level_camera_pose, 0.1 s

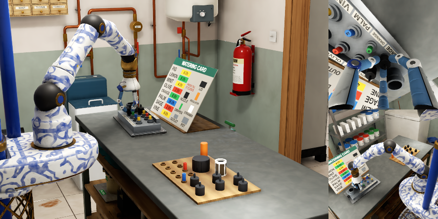R -164 547 2124, 0 100 0, -57 0 82, 26, tips 0 -17 146, 20 12 146, -20 12 146. Base. Camera 620, 0 25 97, 100 2 0
R459637781500600500443500582026t500500500i500500500m500500500 B500500500

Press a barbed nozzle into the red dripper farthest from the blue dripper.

R459637781500600500443500582029t500499500i501501500m498501500
